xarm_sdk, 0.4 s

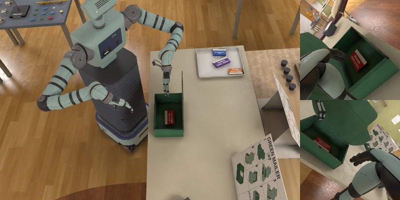R 440 -262 224, 6 3 -100, 88 47 7, 81, tips 13 -10 103, 18 89 104, 3 90 105. L 485 49 130, 2 -1 -100, -66 75 -2, 81, tips 13 22 96, 18 -101 97, 3 -102 98. Base. Camera 1245 -748 1519, -45 39 -80, 75 65 -11
right.set_servo_cartesian([440.0, -261.8, 223.6, 176.0, -0.1, 118.3])
right.set_gripper_position(850)
right.move_thumb(13.2, -10.3, 103.2)
right.move_index(18.1, 88.8, 104.4)
right.move_middle(3.4, 90.1, 105.0)
left.set_servo_cartesian([485.4, 49.3, 130.4, -178.6, 0.4, -138.5])
left.set_gripper_position(850)
left.move_thumb(12.7, 22.1, 96.2)
left.move_index(18.2, -101.0, 96.5)
left.move_middle(3.1, -101.9, 98.2)
base.move(0.0, 0.0, 0.0)

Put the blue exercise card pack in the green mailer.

right.set_servo_cartesian([439.9, -261.9, 223.7, 176.0, -0.1, 118.3])
right.move_thumb(13.2, -10.4, 103.2)
right.move_index(18.2, 88.8, 104.6)
right.move_middle(3.7, 91.0, 105.3)
left.set_servo_cartesian([437.0, 139.0, 130.8, -179.3, 0.2, -132.4])
left.move_thumb(12.6, 22.7, 96.1)
left.move_index(18.2, -100.8, 96.6)
left.move_middle(3.0, -101.8, 98.2)
base.move(0.0, 0.2, 0.0)
